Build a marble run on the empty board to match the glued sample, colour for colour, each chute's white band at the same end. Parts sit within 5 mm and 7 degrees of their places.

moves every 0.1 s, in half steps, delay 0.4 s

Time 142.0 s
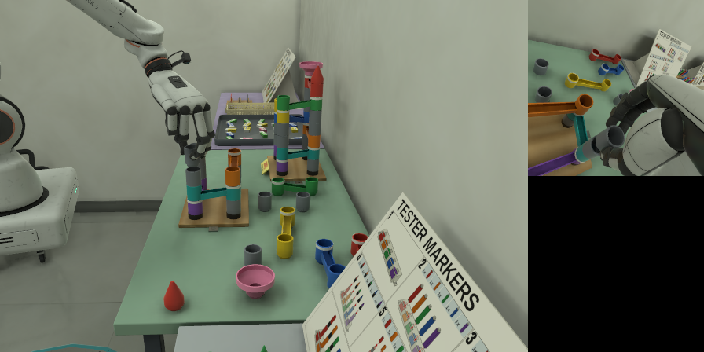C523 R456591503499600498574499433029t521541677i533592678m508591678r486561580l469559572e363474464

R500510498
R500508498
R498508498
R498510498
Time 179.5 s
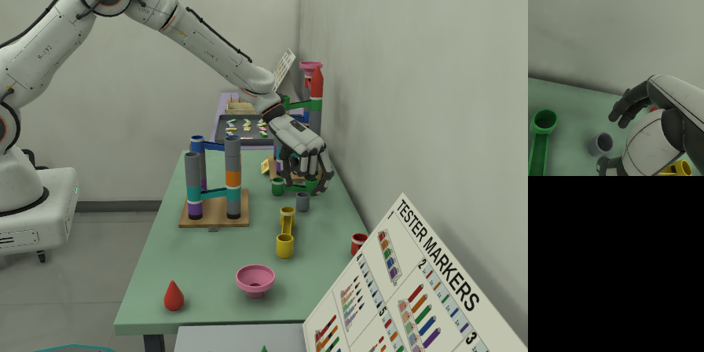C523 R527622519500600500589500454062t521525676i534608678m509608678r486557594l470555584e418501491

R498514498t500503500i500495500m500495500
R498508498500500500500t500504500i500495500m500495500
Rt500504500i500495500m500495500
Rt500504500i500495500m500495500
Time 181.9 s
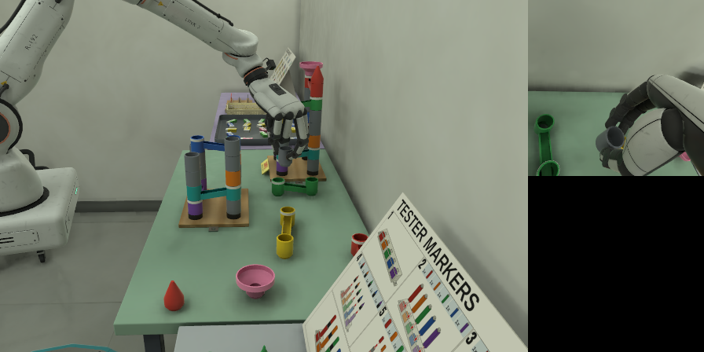C523 R514597525502600501577499437029t522539676i534590678m508590678r486558581l469559573e405491490

R421446529498520504500
R423466529500518504500
R427486525500514504500t500514497i498491497m500493497r500502499
R444510519500510504500
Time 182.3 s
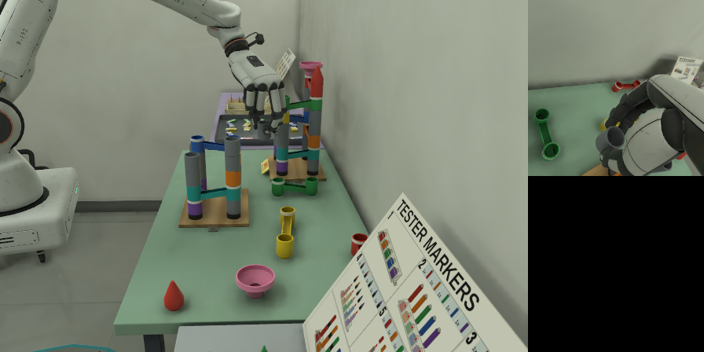C523 R499581530501600501566500425029t522539676i534590678m508590678r485560580l469559572e396486490

R465528511500508504500
R484532502
R494524499500502502500
R498510498
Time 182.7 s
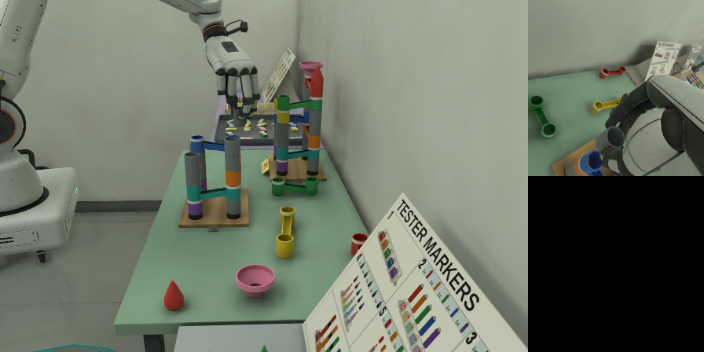C523 R482576537501600501556500417030t521539677i533590678m509589678r486561579l469559572e389484491

hold
hold
R496502498502500498500
R496508498502500496500
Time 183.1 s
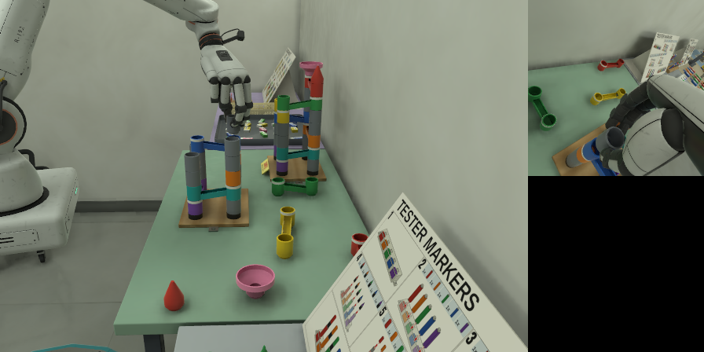C523 R480581538499600500554501416030t521538677i533590678m509589678r486561579l469559572e390485493

R496510498502500496500
R498508498
R498506498
R498508498
R498508496
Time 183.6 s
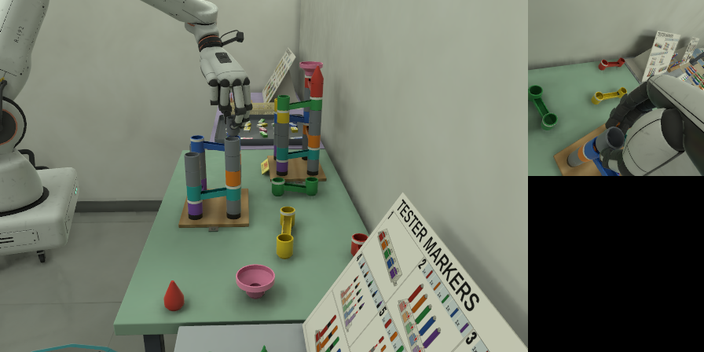C523 R480583538501600501554501416030t521538677i533590678m509589678r486561579l469559572e389484492

R498506496
R498506498
R498504498
hold
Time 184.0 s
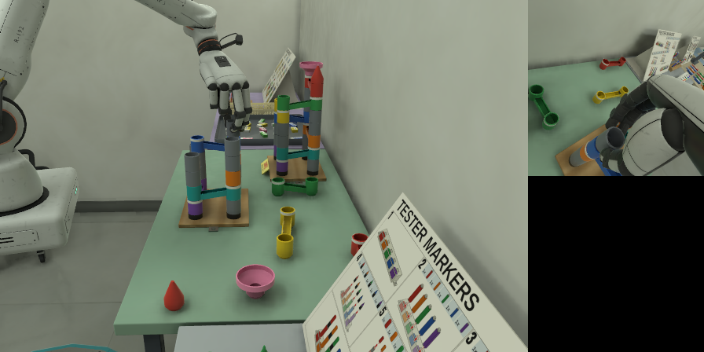C523 R480585539501600502554501416030t521538677i533590678m509589678r486561579l469559572e390484493

hold
Rt500512498i499494499m500496499
Rt500504499i500498499m500498499
Rt500499500i500501500m500501500
